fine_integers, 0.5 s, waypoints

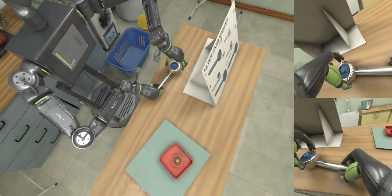R 506 64 14, 19 66 -72, 96 -28 0, 11, tips 15 28 124, 15 63 125, 6 45 66, -10 42 58, -21 41 53. L 547 203 49, 0 -1 -100, -99 -16 0, 80, tips 14 1 124, 24 -94 126, 6 -94 125, -10 -40 66, -21 -39 59. Base. Camera 631 -249 783, -21 27 -94, 92 38 -9
50597,6360,1396,-20499,-15363,-8237,1051,1497,2816,12400,1545,6279,12506,603,4456,6611,-979,4215,5843,-2117,4051,5324,54669,20330,4855,23864,-20325,107,7981,1444,102,12444,2369,-9394,12566,588,-9365,12549,-1000,-4044,6578,-2100,-3919,5945,0,0,0

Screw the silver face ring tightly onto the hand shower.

50608,6315,1403,-20491,-15367,-8251,0,1462,3250,12304,1544,5716,12425,589,4454,6620,-989,4215,5829,-2081,4049,5344,54678,20383,4738,30932,-4899,10,7979,1452,81,12448,2363,-9444,12571,588,-9346,12548,-1004,-4044,6593,-2070,-3922,5947,-1,0,1
